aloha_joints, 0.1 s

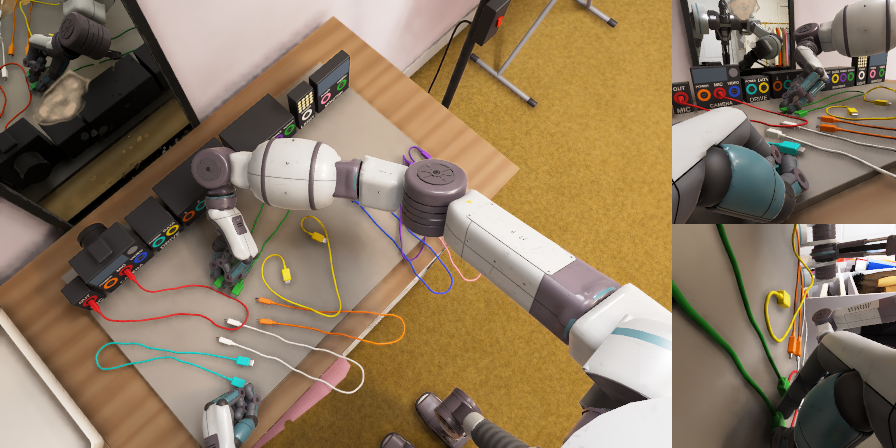R joints 84 12 -69 53 118 -97 -163, 716 109 30, -7 76 -64, -100 -7 3, 0, tips 22 45 152, 24 77 156, 9 55 79. L joints 2 14 19 125 65 -65 -14, 484 238 -6, 14 -57 -81, -94 18 -28, 0, tips 48 -79 126, 30 -53 80, 8 -50 80. Torso joints 482. Base. Camera 374 84 1095, 22 -22 -95, -70 -71 0
[0.034, 0.245, 0.326, 2.190, 1.133, -1.132, -0.246, 0.00, 0.048, -0.079, 0.126, 0.030, -0.053, 0.080, 0.008, -0.050, 0.080, 1.463, 0.206, -1.198, 0.917, 2.058, -1.699, -2.851, 0.00, 0.022, 0.045, 0.152, 0.024, 0.077, 0.156, 0.009, 0.055, 0.079, 0.482, 0.000, 0.000, 0.000]

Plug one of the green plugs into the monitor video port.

[0.034, 0.239, 0.325, 2.166, 1.152, -1.129, -0.254, 0.00, 0.047, -0.079, 0.126, 0.030, -0.053, 0.080, 0.008, -0.048, 0.081, 1.466, 0.212, -1.197, 0.919, 2.051, -1.699, -2.852, 0.00, 0.024, 0.065, 0.145, 0.028, 0.050, 0.146, 0.009, 0.055, 0.079, 0.481, 0.000, 0.000, 0.000]
